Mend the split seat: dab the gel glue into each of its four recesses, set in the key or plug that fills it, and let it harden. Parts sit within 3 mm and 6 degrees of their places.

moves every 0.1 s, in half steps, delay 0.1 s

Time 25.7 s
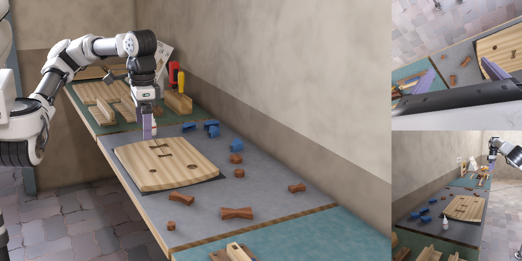C522 R466607511501600501472500596110e401571570

hold
R500494500
R500480500e500482500
R500464500e500464500
R500452500e500452500
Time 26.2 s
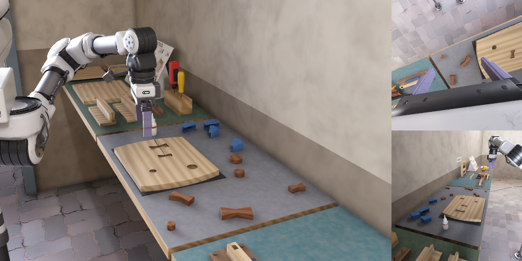C522 R467604511500600500472500596110e401570569

R500452500e500454500
R500460500e500456500
R500476500e500470502
hold
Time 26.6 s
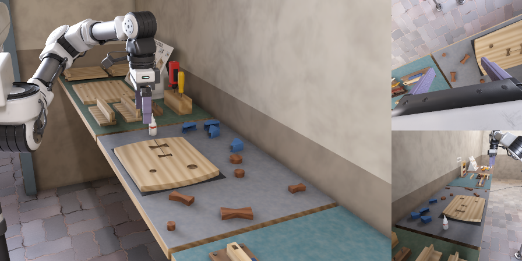C522 R467595511500600501472500596110e401561569

hold
R500500500
hold
hold
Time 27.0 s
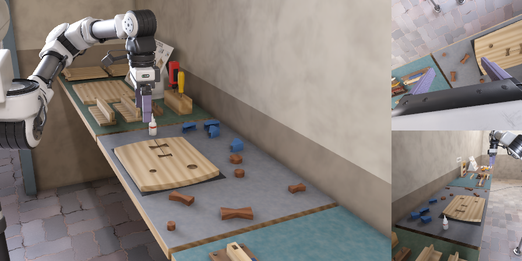C522 R466595511500600501472500596110e401559570

B500499502
B500494510
B501488521
B502481532
B503475542
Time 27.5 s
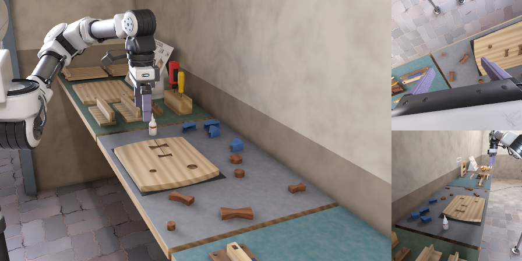C522 R466595513501600500469500595110e400559569

B504469552
B504465560
B505462566
B505459571
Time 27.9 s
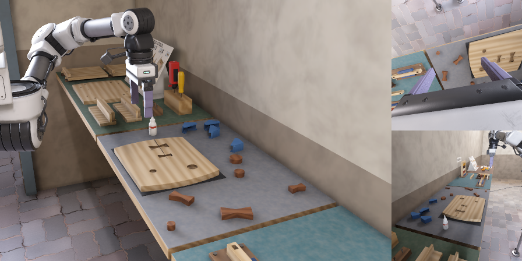C522 R464595520500600501456500590110e390559567

B506457575
B506456576
B506457575
B506458572
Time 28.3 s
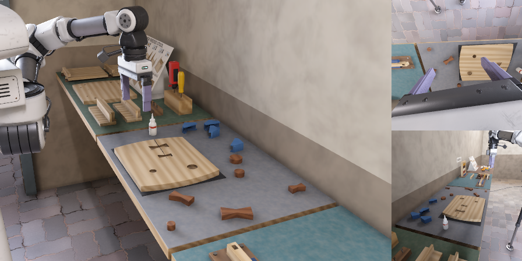C522 R459595530500600501438500579110e377559561

B506460568
B505464563
B504468556
B503473547
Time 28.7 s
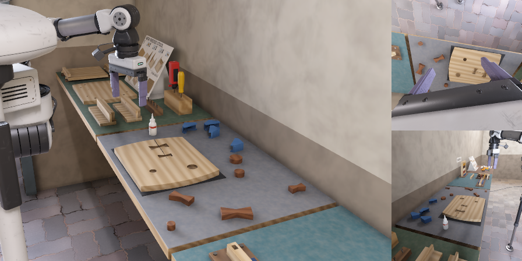C522 R452595539500600501424500565110e366559553

B502479537
B501485526
B501491515
hold
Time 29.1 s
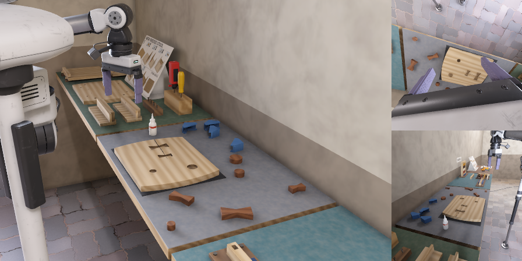C522 R447595543500600501417500556110e360559548

hold
hold
hold
hold
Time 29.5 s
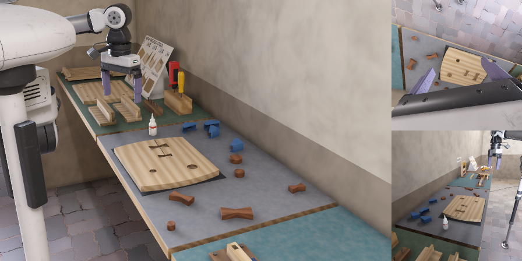C522 R447595544500600501417500556110e360559547

hold
hold
R500508515499492494460
R500520533497480488460
R498538565495462479460
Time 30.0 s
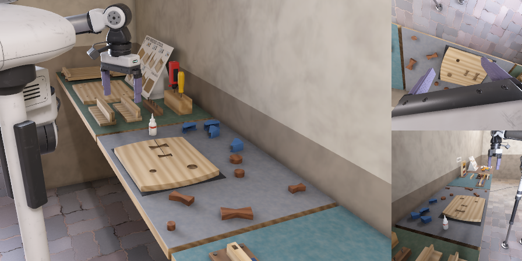C522 R447595544501600501416501554110e359560547

R498550589493448471460
R498560608491438465473
R498562614491434463500e446570483
R497564618489434464500
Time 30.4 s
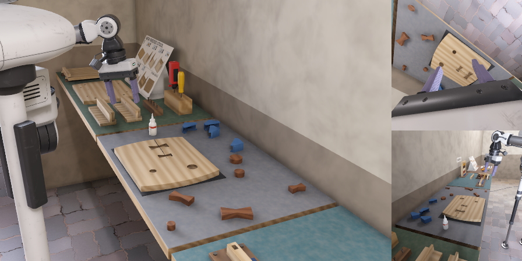C522 R447605561520598499405520523070e349571546

R497564618486436462500
R497564618480436462500
R496562616476438461500
R496562616471442460500
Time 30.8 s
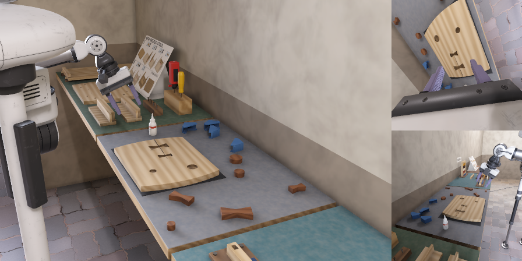C522 R446618585544590503413544477064e342587543

R496562616467444459500
R496562616463446458500
R496560616458448457500
R496560616454454458500
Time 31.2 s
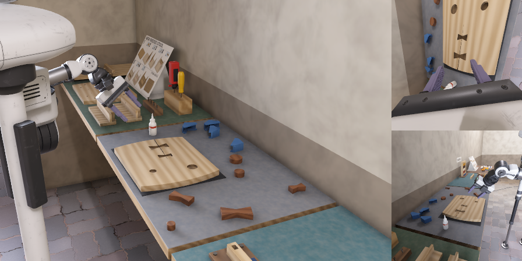C522 R445630608566575506445554437064e342606544

R496560616450458459500
R496560616448462457500
R494560615446464458500
R494556609449468459500
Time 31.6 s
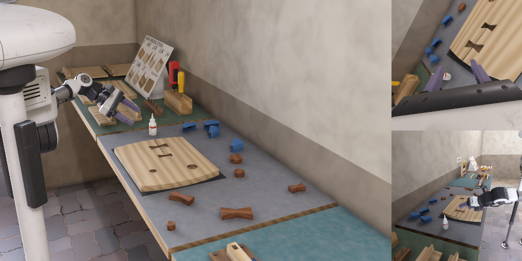C522 R443642632584554507482538409064e353621548

R494550600453472462500
R496538575464478472500
R498524550477484481500
R501512529487490489500
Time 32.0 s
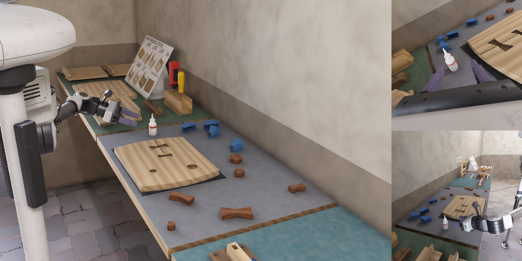C522 R442653651594534509507507401064e372627557

R502506516492494494500
R502502508
hold
hold
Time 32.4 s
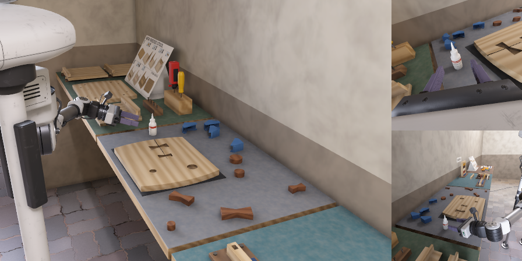C522 R442655655595530511512500401064e377627559

hold
hold
R511506503
R526512506
R549522508
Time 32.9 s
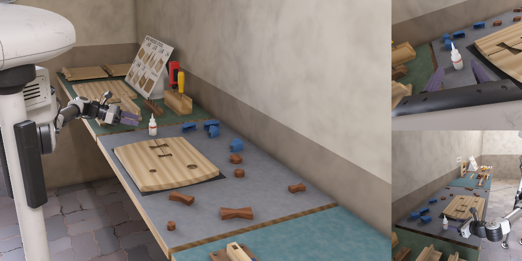C522 R442655655595530512512500401064e378626559

R562526509502500500500
R562526509
R551520508500498500477
R536512505
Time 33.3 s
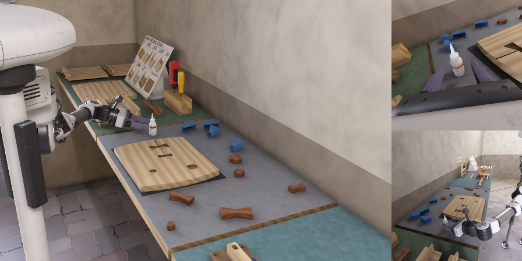C522 R453660657595529511512501401064e389626562

R523508502500500502462
R513504501
hold
hold
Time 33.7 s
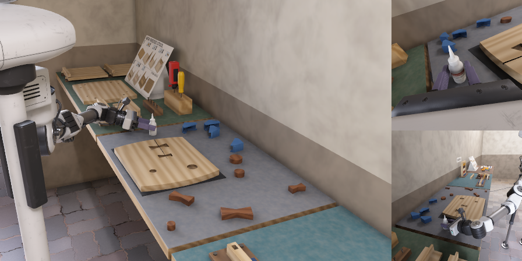C522 R459662658595530512512501401030e394626563

R500496500
R501482498
R504466491496500499500
R516460465470498503500
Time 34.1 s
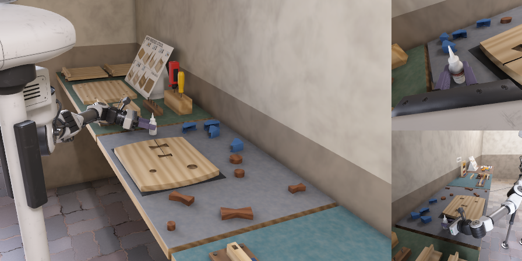C522 R459660658595530512512501401029e393626563

R533466434442498508500
R546474410423498513500
R549480401415500513500
R552484396413498514500e474472502
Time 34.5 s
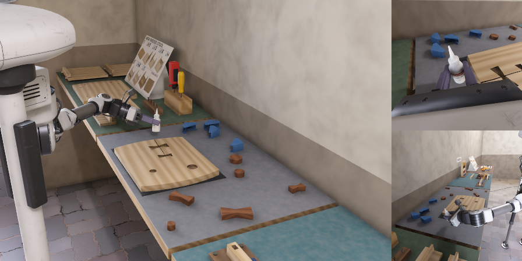C522 R465654646593537502514469406029e381626560

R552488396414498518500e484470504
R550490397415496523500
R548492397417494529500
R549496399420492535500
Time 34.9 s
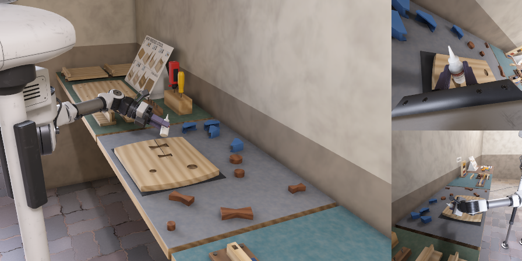C522 R476651626588543480523423440029e377620561

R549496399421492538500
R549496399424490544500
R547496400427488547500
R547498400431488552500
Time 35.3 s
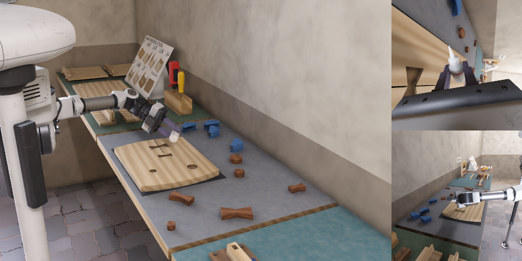C522 R486650605578548460548413490029e379613563

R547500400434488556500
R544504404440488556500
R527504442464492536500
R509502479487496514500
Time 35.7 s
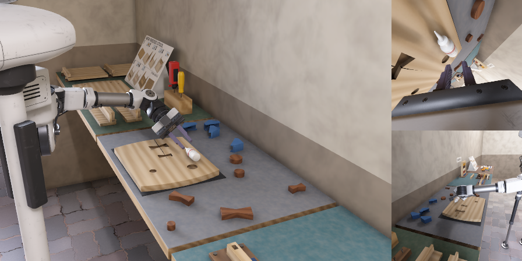C522 R495650585564552443575442531026e386604566

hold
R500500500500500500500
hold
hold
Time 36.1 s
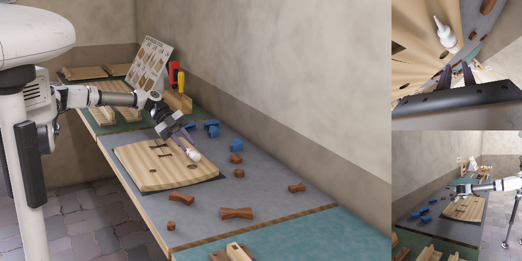C522 R497651582561552441578448535026e388603567

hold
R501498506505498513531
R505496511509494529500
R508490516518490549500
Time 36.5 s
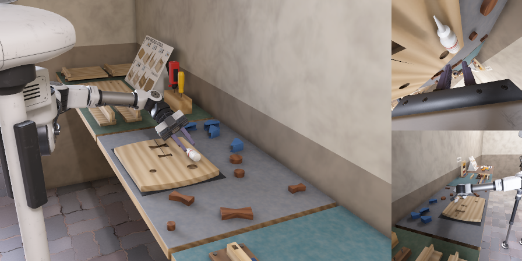C522 R497651582560554441579451535026e389601567

R508488525526486564500
R509484529532482570500
R507484529533478566500
R506484523527482551500
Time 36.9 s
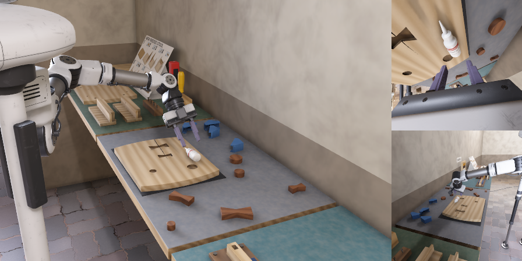C522 R498648587537583457590479538052e402579566

R502488518519488534500e554460484
R501494512511492520500e529488493
R500498506507496513500e512500497
R500498502
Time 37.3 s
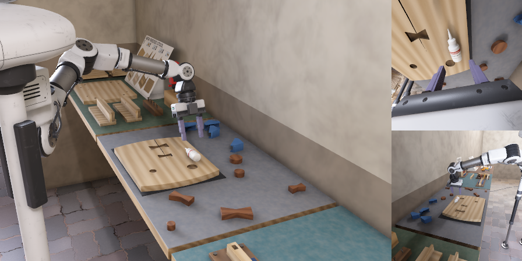C522 R499646590516595473589498546057e414569563

hold
hold
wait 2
R500514500
R500530500
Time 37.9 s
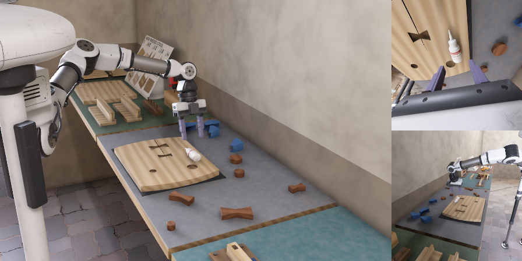C522 R499645591514596475589500546057e415569563

R500552500
R500566500
R498564500
R500552500500498500484
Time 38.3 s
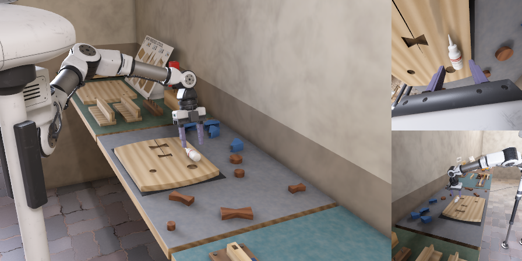C522 R499655591514596475589500546057e415574564

R500536500
R500526500502500500469
R500512500
hold
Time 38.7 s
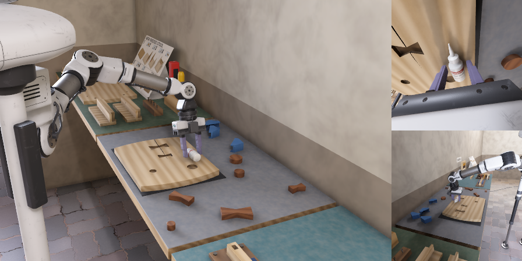C522 R499663591514596475589499546038e416578565

R500500500
R500498500
R500486500
R501472496496500499500
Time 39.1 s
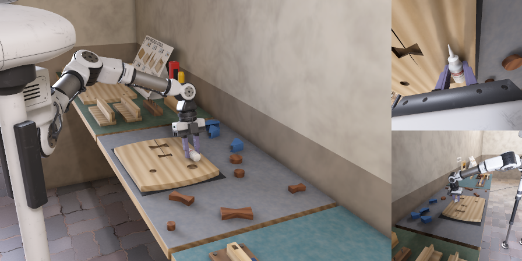C522 R499663591514596475589499546029e416578565

R505462470478506493500
R506464443457512486500
R509472419441516478500
R510476409434518473500
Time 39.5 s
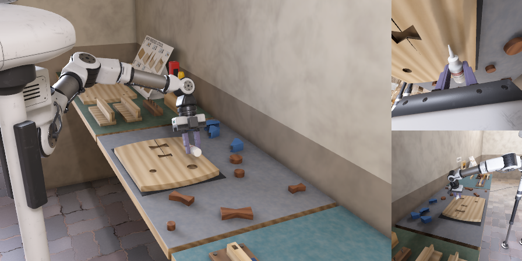C522 R500656583518588457591502541029e414580566

R510480409433518471500
R509482419438514474500
R506490441454510481500
R503498464472506488500
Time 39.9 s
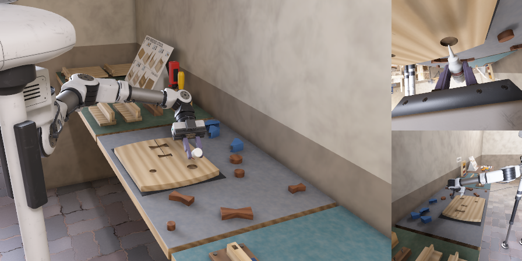C522 R502653566525556421595500530029e412597568

R502504483
R501508496
R500508500500500500500
hold
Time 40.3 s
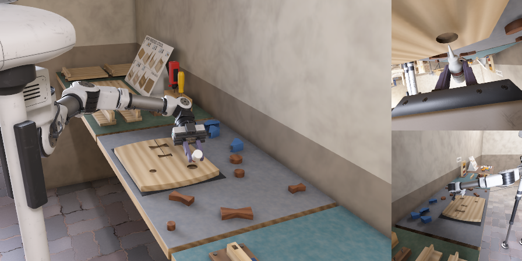C522 R503654562525549417596499528029e412603568

hold
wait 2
R500502500
R501506498
R501508496
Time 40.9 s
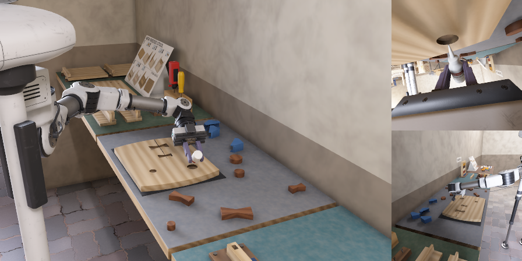C522 R503654562525549417596499528029e412603567

R501510496
R501510498
R501510498
R500510500
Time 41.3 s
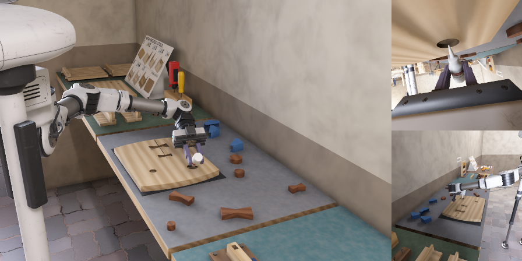C522 R503656562525549417596499528029e412604567

R500510500
R500510500
hold
R500504500
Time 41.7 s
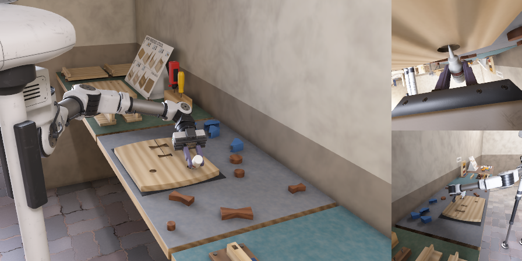C522 R503658562525549417596499528029e413605567

R500500500
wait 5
R500486500
R496474499
R480468495
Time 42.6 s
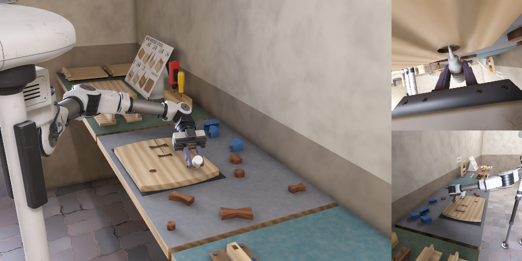C522 R503657562525549417596499528029e413605567

R459472492
R429478487
R404484481
R391496478
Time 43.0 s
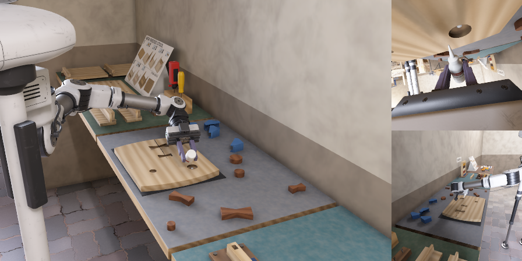C522 R495652560525549417596499529029e403601568

R393506477
R413514481
R437516487
R463514493
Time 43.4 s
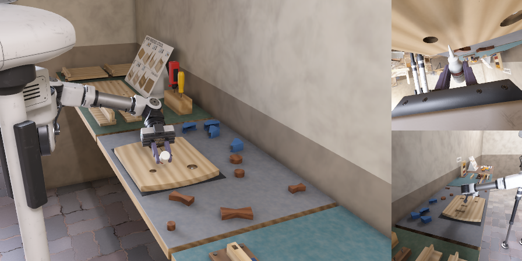C522 R474652555526549417596499529029e382598566

R481508497
hold
hold
R500500500
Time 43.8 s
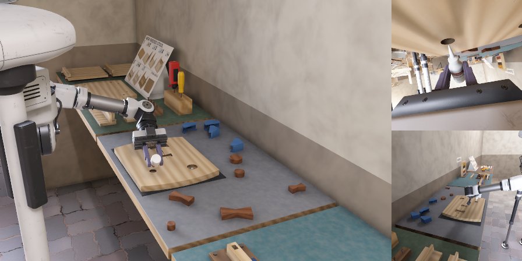C522 R469654554525549417596499528029e378599564

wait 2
R500504498
R501506498
R501508496
R501508496
R501510498
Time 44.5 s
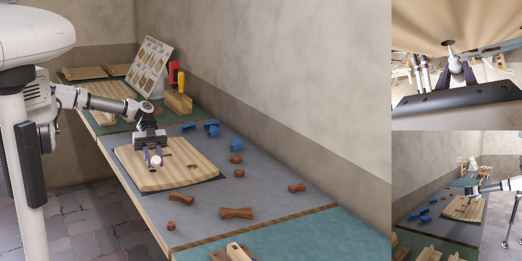C522 R469655554525549417596499528029e378599564

R500510500
R500510500
R500510500
R500508500
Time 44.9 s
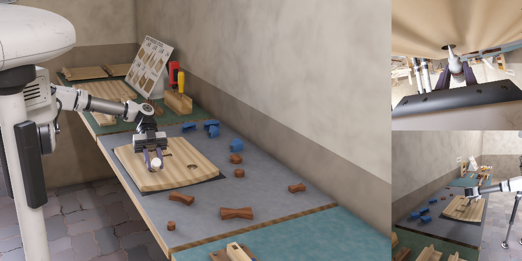C522 R469657554525549417596499528029e378600564

R500506500
R500504500
R500500500
hold
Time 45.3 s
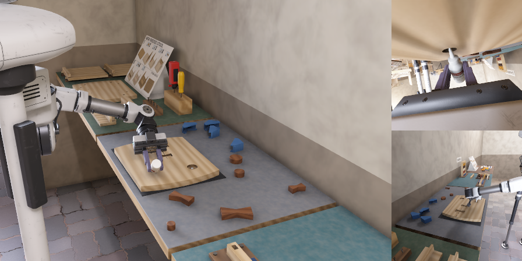C522 R469658553525549417596499528029e378601564

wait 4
R500486500
R500474502
R502468518500496500500
R507474535500492500500
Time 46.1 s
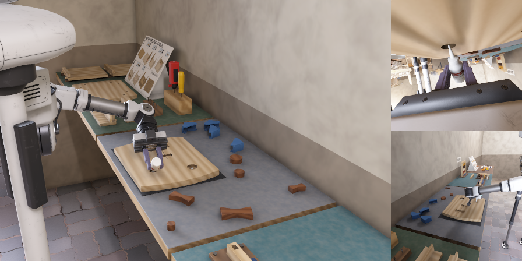C522 R470656554525549417596499528029e378599564

R513480567500484500500
R519486590500478500500
R521496602500474500500
R520508598500476500500
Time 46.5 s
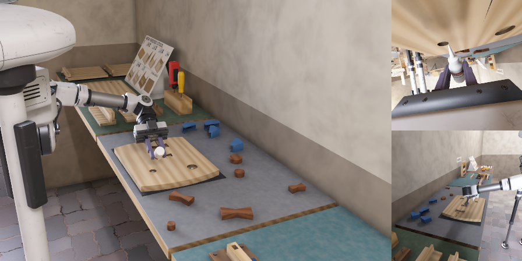C522 R472651566533549420592499538029e380598565

R518516578500480500500
R511516553500486500500
R508512531500492500500
R504508516500496500500
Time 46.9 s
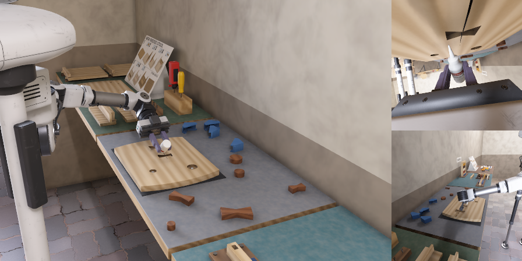C522 R475653582544549425586499551029e386602566

R501504506
hold
hold
R500500500
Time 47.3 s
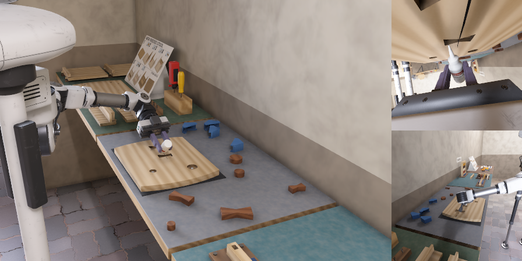C522 R475654584546549426585499552029e387603566

hold
R502504500
R501508498
R501510496
R501510496
R501508498
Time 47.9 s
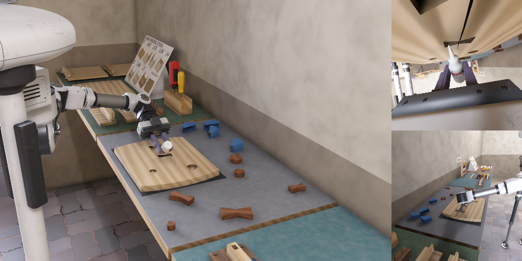C522 R476656584546549426585499552029e387603566

R501510498
R500510500
R500510500
R500506500
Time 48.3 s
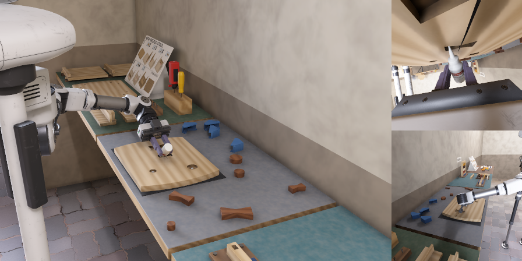C522 R476658583546549426585499552029e387604566

R500504500
R500500500
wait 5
R500486500
R499472502
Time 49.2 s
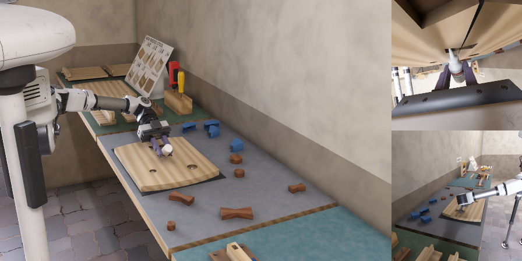C522 R476658584546549426585499552029e387605566

R492466516
R482470535
R470480563
R463492582
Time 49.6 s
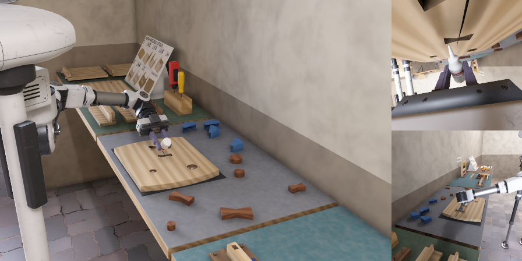C522 R474652587546549426585499552029e388602567

R465508575
R474518552
R485518529
R492512516
